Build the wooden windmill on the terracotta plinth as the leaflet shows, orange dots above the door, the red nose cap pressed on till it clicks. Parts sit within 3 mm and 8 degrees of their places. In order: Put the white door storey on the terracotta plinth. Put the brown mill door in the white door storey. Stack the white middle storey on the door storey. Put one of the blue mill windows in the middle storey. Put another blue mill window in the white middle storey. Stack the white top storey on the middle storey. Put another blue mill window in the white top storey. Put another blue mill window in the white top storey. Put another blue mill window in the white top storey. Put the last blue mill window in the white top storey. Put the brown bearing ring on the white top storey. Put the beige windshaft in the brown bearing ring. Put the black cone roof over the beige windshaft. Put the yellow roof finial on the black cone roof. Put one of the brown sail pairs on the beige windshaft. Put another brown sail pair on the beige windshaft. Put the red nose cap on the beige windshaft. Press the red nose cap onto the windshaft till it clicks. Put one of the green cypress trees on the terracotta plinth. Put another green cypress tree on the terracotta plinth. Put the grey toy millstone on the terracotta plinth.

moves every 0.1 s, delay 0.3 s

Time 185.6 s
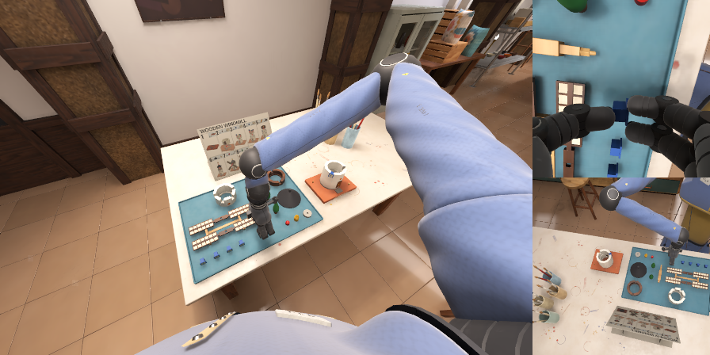C548 R494673340500600500552500415011t500482659i515515660m485515660e583541374 E497547

R543482529500489499500
R542483530500488499500e547484477
R542484529500488499500e544485476
R543483530500488499500e542487475
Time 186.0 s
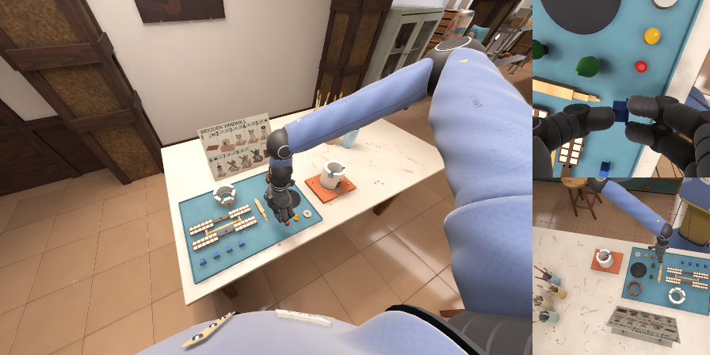C548 R511667352500600500563500423011t500482659i515515660m485515660e606532366 E497547

R543483529500487500500e542488473
R543484529500487500500e537490474
R544485529500487499500e534490475
R543485530501487499500
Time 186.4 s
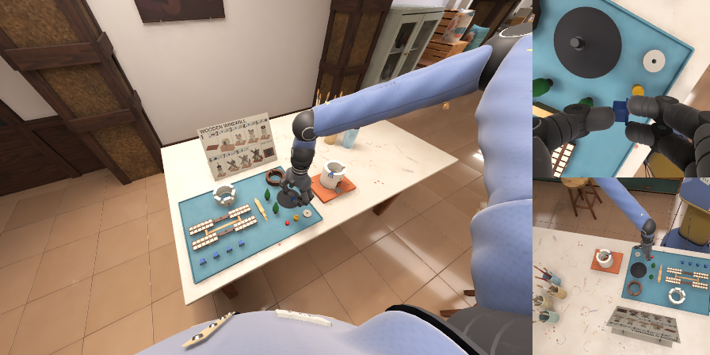C548 R532659367500600500578500438011t500482659i515515660m485515660e626525355 E497547

R543486530501487499500
R543487530500487499500
R543488530500488499500e521495481
R544489530501488500500e516494483
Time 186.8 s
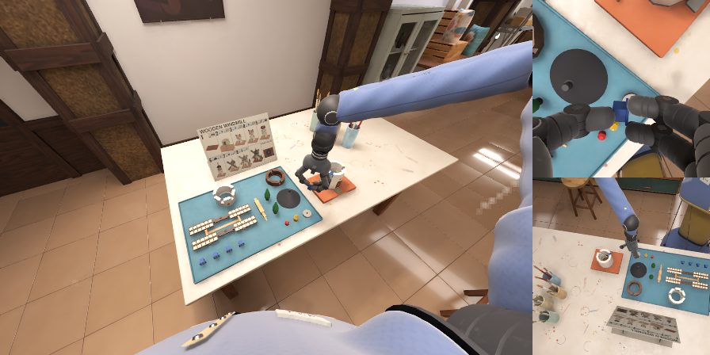C548 R551653380500600500589500455011t500482659i515515660m485515660e640520344 E497547

R544490530500488500500
R544493530500489499500
R545496531501490499500
R543499530501491499500
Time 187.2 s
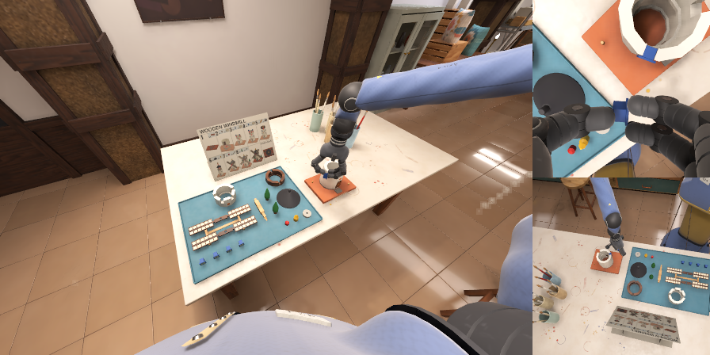C548 R571648394499600500596501472011t500482659i515515660m485515660e650518335 E497547

R543502529501491499500e509516496
R536507524501493499500e507519499
R526512516501495499500
R513510509501497499500
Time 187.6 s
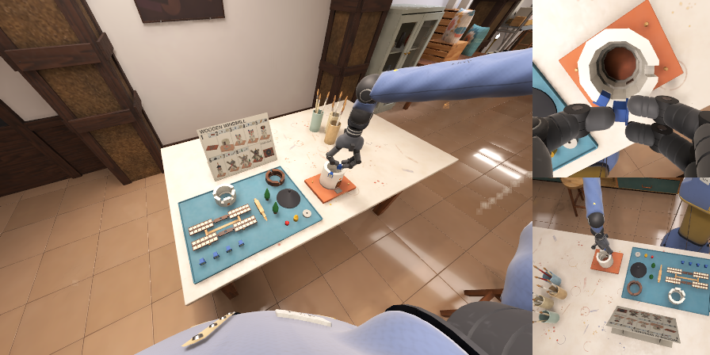C548 R590647408500600500599500487011t500482659i515515660m485515660e654518331 E497547

hold
hold
R499498498
hold
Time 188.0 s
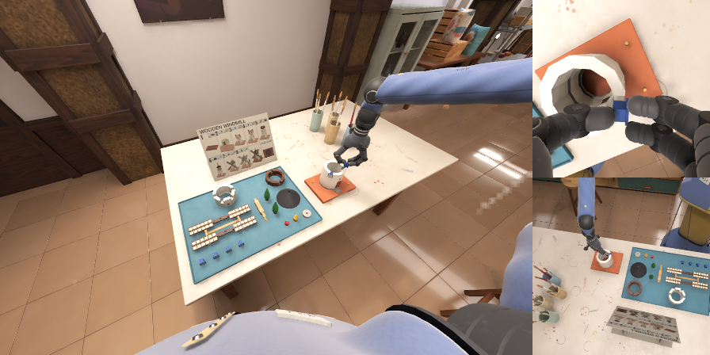C548 R600652415500600500600500494011t500482659i515515660m485515660e656524330 E497547

hold
hold
R499500500
R499501501499500500500
R499502501
